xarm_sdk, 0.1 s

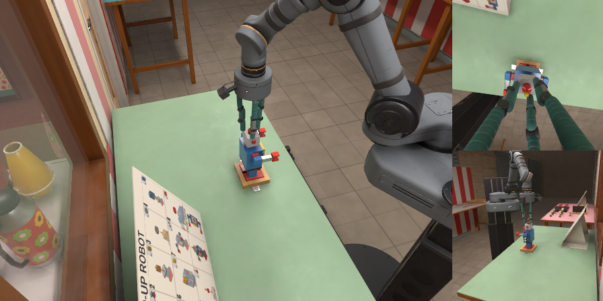R 482 219 212, 0 0 -100, 93 37 0, 36. Base. Camera -5 807 881, 50 -50 -71, -72 -69 -3
arm.set_servo_cartesian([482.2, 218.5, 212.0, 179.9, -0.2, 111.6])
arm.set_gripper_position(240)
base.move(0.0, 0.0, 0.0)

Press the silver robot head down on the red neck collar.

arm.set_servo_cartesian([482.0, 218.5, 214.8, 179.4, -0.1, 111.6])
arm.set_gripper_position(1)
